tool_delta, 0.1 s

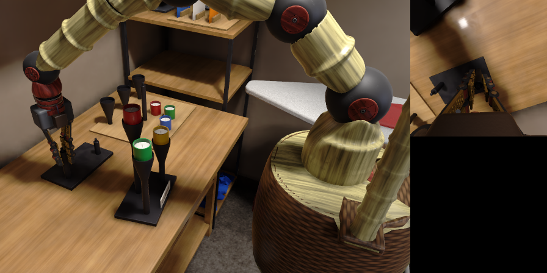R -377 633 768, 0 100 0, -69 0 -73, 16. Base. Camera 728, 3 57 82, 100 -5 0

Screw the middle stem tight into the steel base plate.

R500500499500500523491 B500500500
